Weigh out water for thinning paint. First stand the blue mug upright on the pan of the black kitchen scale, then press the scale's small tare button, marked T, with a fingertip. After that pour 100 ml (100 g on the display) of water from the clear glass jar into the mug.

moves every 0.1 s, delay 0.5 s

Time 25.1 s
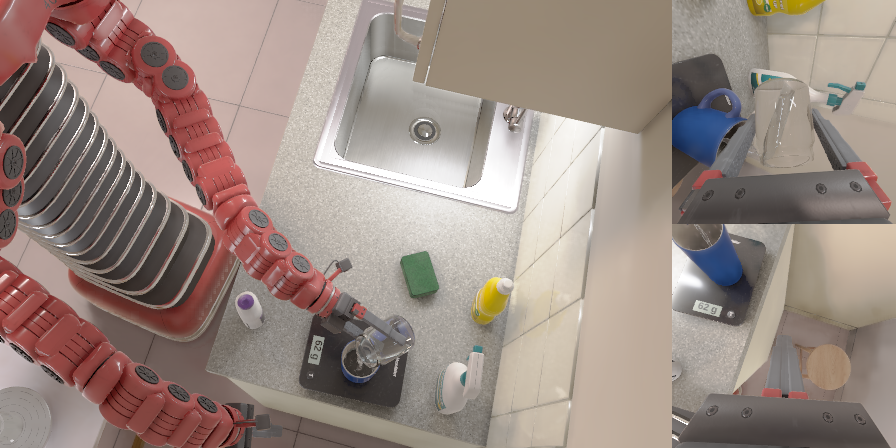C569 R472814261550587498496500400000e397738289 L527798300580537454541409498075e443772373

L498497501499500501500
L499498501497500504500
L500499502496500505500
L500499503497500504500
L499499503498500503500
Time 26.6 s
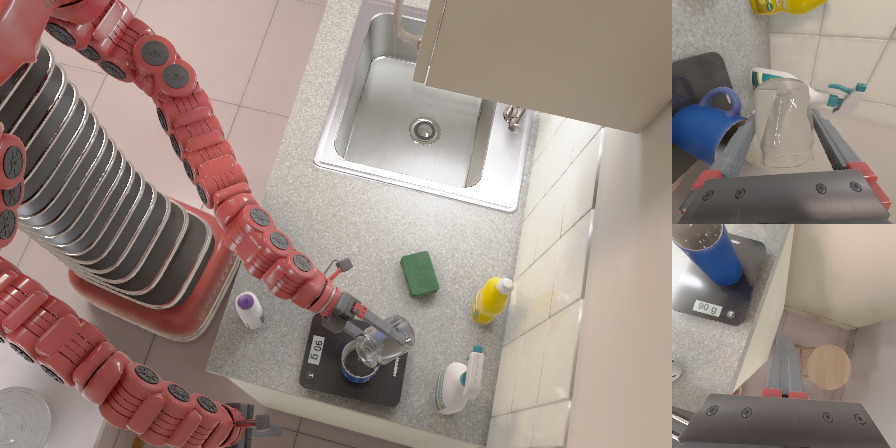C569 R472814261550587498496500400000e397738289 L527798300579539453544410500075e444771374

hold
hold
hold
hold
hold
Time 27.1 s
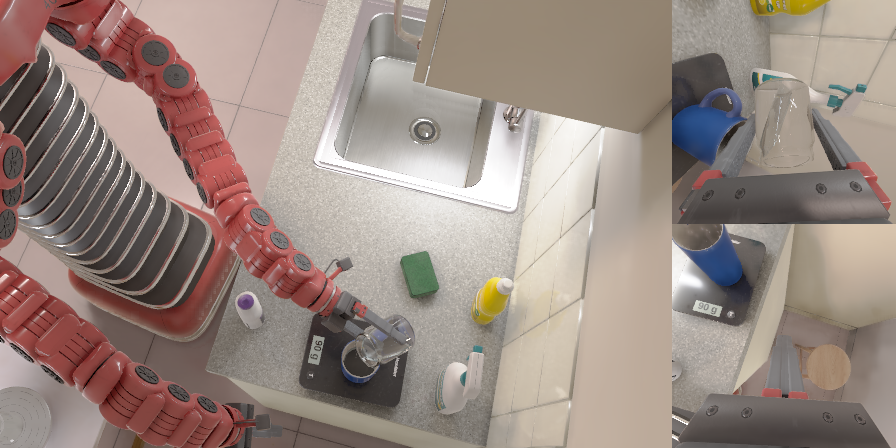C569 R472814261550587498496500400000e397738289 L527798300579539453544410500075e444771374

hold
hold
hold
hold
hold
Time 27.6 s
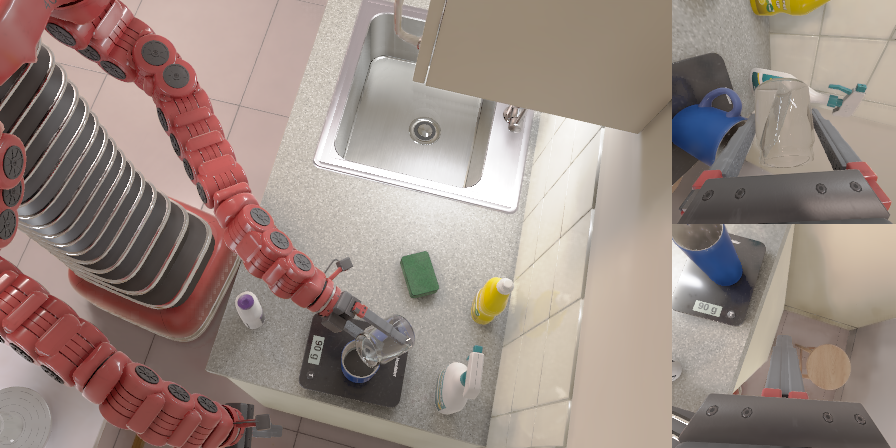C569 R472814261550587498496500400000e397738289 L527798300579539453544410500075e444771374

hold
hold
hold
hold
hold
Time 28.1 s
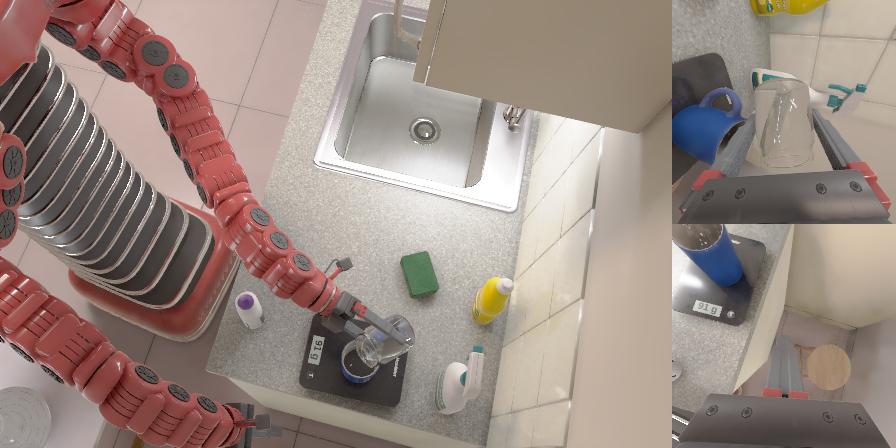C569 R472814261550587498496500400000e397738289 L527798300579539453544410500075e444771374

hold
hold
hold
hold
hold
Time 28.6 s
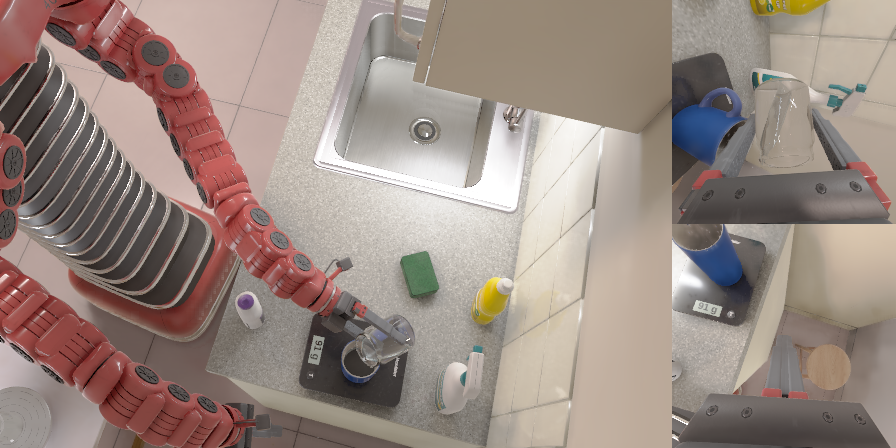C569 R472814261550587498496500400000e397738289 L527798300579539453544410500075e444771374

hold
hold
hold
hold
hold
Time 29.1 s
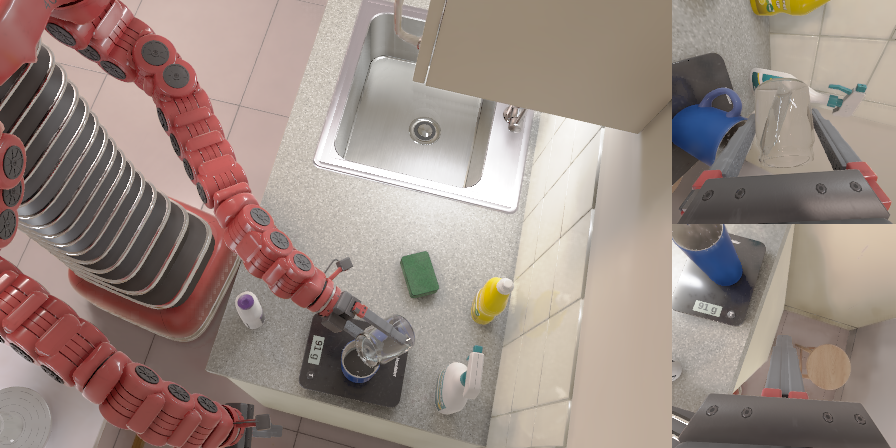C569 R472814261550587498496500400000e397738289 L527798300579539453544410500075e444771374

hold
hold
hold
hold
hold
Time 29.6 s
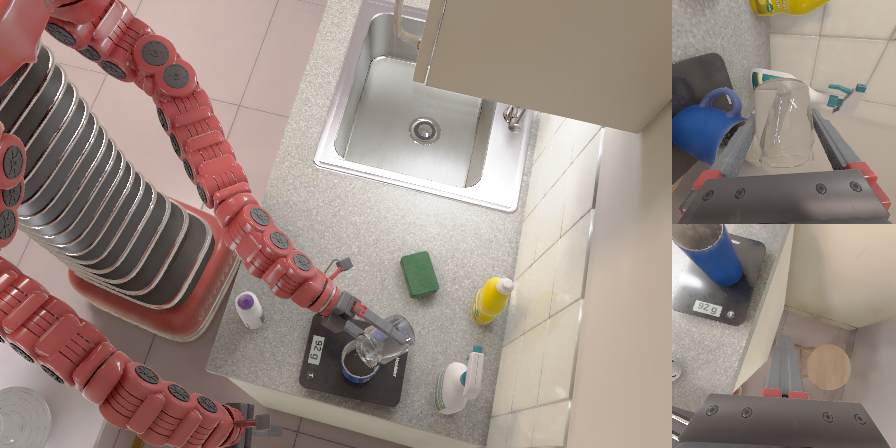C569 R472814261550587498496500400000e397738289 L527798300579539453544410500075e444771374

hold
hold
hold
hold
hold
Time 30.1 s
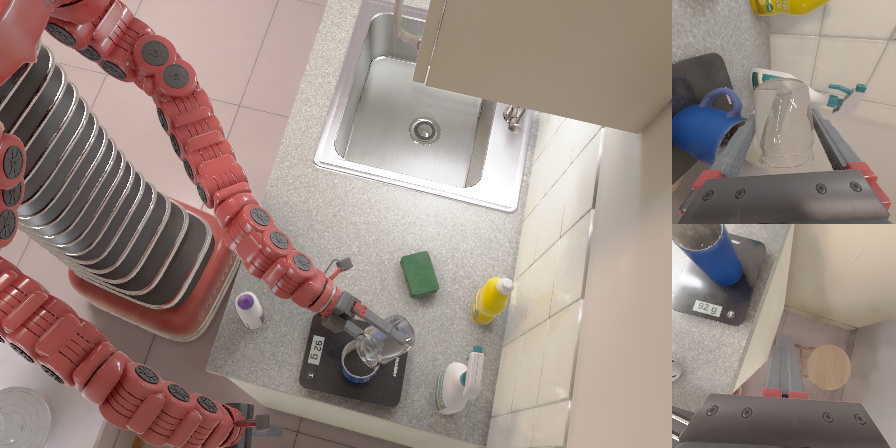C569 R472814261550587498496500400000e397738289 L527798300579539453544410500075e444771374

hold
hold
hold
hold
hold
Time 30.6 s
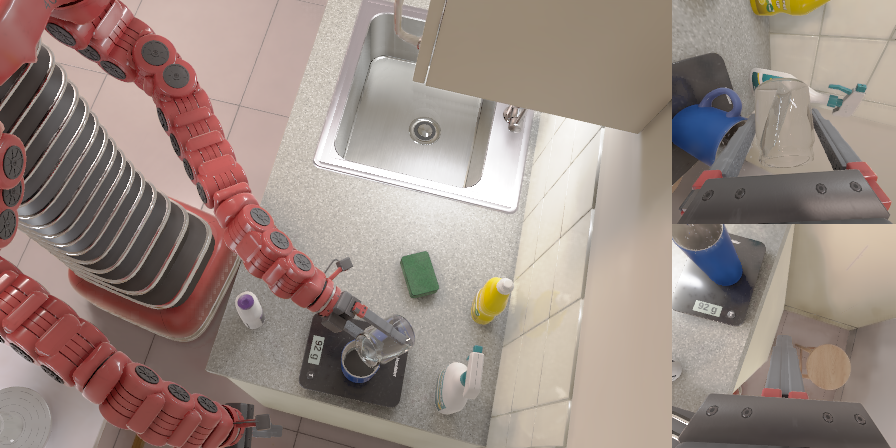C569 R472814261550587498496500400000e397738289 L527798300579539453544410500075e444771374

hold
hold
hold
hold
hold
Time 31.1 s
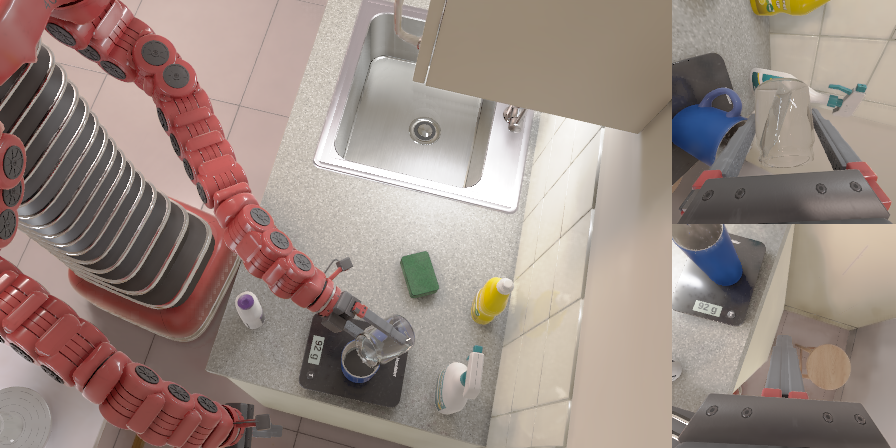C569 R472814261550587498496500400000e397738289 L527798300579539453544410500075e444771374

hold
hold
hold
hold
hold
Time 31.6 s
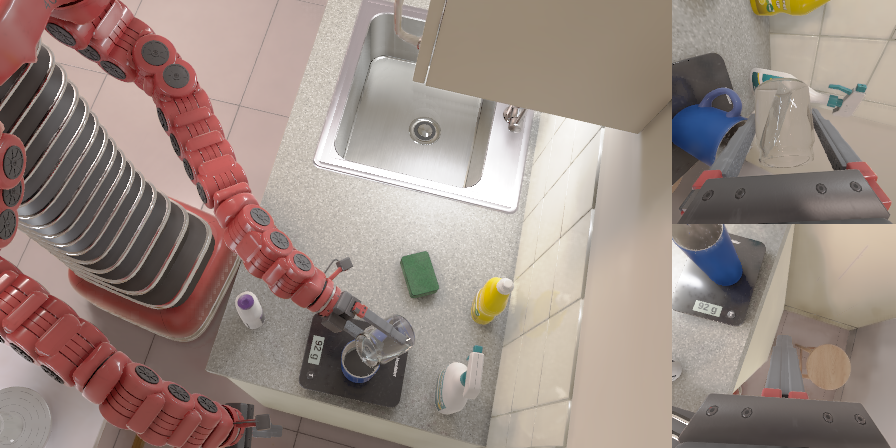C569 R472814261550587498496500400000e397738289 L527798300579539453544410500075e444771374

hold
hold
hold
hold
hold
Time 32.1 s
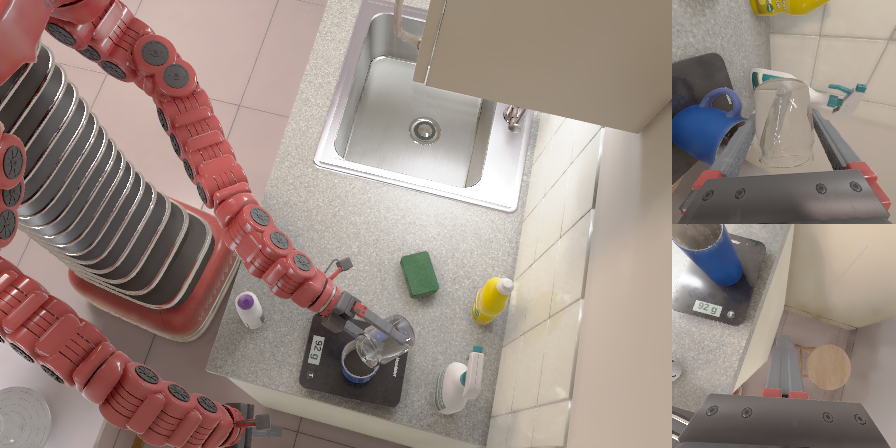C569 R472814261550587498496500400000e397738289 L527798300579539453544410500075e444771374

hold
hold
hold
hold
hold
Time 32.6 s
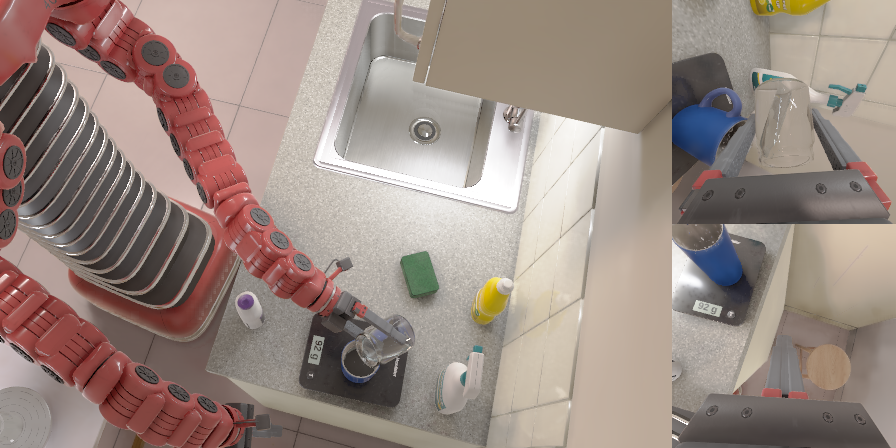C569 R472814261550587498496500400000e397738289 L527798300579539453544410500075e444771374

hold
hold
hold
hold
hold
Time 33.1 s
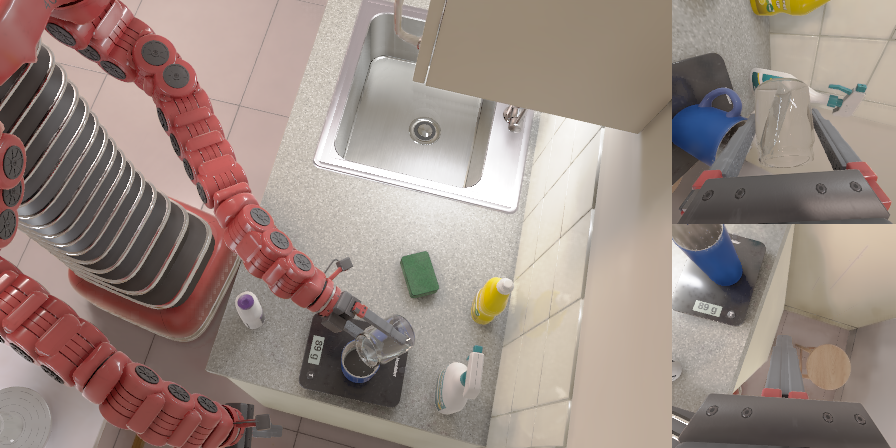C569 R472814261550587498496500400000e397738289 L527798300579539453544410500075e444771374

hold
hold
hold
hold
hold
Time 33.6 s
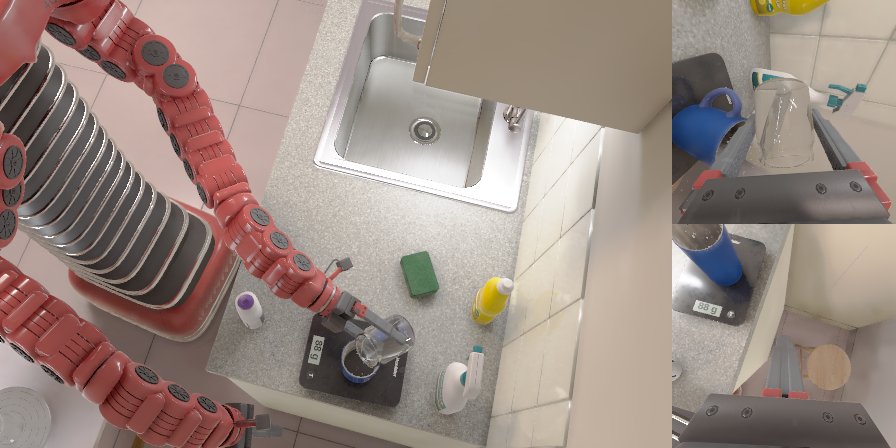C569 R472814261550587498496500400000e397738289 L527798300579539453544410500075e444771374

hold
hold
hold
hold
hold
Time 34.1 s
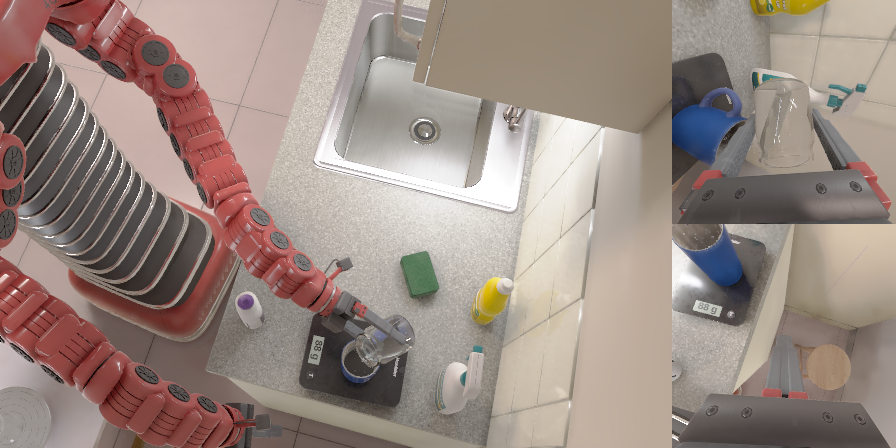C569 R472814261550587498496500400000e397738289 L527798300579539453544410500075e444771374

hold
hold
hold
hold
hold
